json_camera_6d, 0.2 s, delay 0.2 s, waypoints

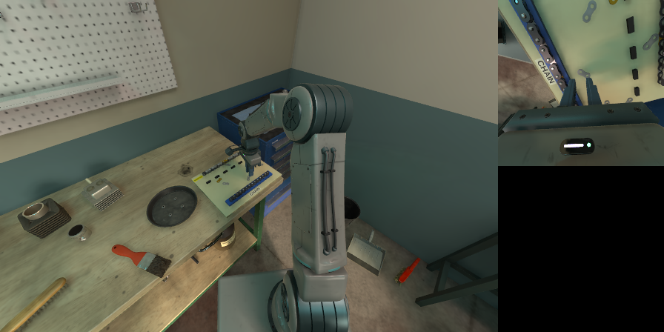R 3 25 803, 0 72 69, -45 -62 64, 18. Base. Camera 643, 0 -72 -70
{"arm": {"position": [0.003, 0.025, 0.803], "rotation": [-0.891, 0.314, -0.327, -0.453, -0.620, 0.641], "gripper": 0.018}, "base": [0.000, 0.000, 0.000]}

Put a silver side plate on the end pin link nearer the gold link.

{"arm": {"position": [0.028, 0.000, 0.843], "rotation": [-0.934, 0.248, -0.256, -0.357, -0.653, 0.668], "gripper": 0.019}, "base": [0.000, 0.000, 0.000]}
